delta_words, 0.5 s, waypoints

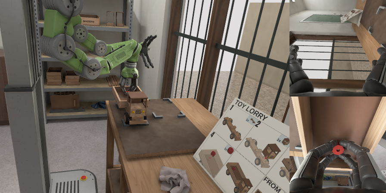R -64 454 1218, -7 100 2, -89 -5 -44, 4, tips 19 -8 148, 18 12 147, -18 8 147, -18 -7 147. L 73 255 1438, 57 0 -82, 0 100 -1, 126, tips 18 97 130, 18 -97 132, -18 -98 131, -18 98 132. Base. Camera 1364, 3 36 93, 100 -8 0

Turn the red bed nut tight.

R right 2 down 1 cw 63 close 4t499516492i500479490m500479489r500521489 L right 0i500500499m500501500r500500500 B500500500
